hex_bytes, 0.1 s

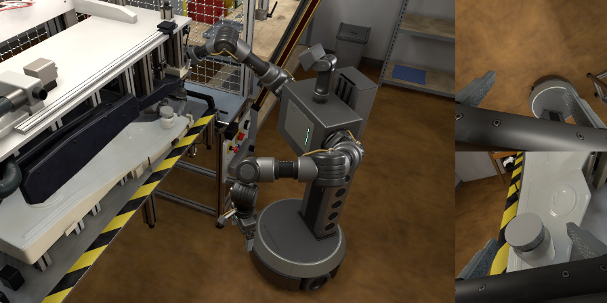R -246 969 1412, -26 49 -83, -95 0 30, 110. L 78 1080 825, 0 100 0, -37 0 93, 110. Camera 2010, 2 65 76, 100 -3 0

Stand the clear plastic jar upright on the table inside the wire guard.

7EE7FA82B7DA7EF7BB009800800800800800800000
